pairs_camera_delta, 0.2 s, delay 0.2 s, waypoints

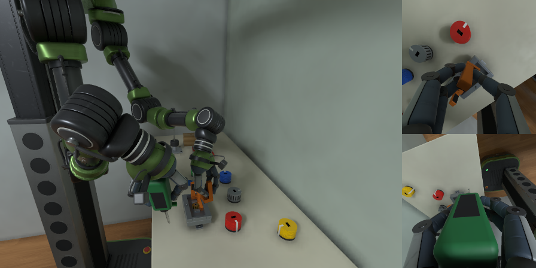R -89 138 452, 3 74 67, -100 6 -2, 35, tips 0 -27 145, 12 26 146, -12 26 146. L 23 191 676, 16 93 33, -62 36 -70, 0, tips 0 11 144, 12 -14 146, -12 1 143. Base. Camera 538, 0 -94 -34

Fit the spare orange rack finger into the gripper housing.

R: position x=+0 y=+0 z=+0 grip=-15 thumb thumb_x=+0 thumb_y=+29 thumb_z=-12 index index_x=+0 index_y=-25 index_z=-9 middle middle_x=+0 middle_y=-24 middle_z=-8 | L: position x=-36 y=+34 z=-1 rotation rx=+2.1 ry=+9.5 rz=+8.0 grip=-1 thumb thumb_x=+0 thumb_y=-11 thumb_z=-5 index index_x=+0 index_y=+18 index_z=-8 middle middle_x=+0 middle_y=+1 middle_z=-1 | base forward=+0 left=+0 turn_left=+0.0
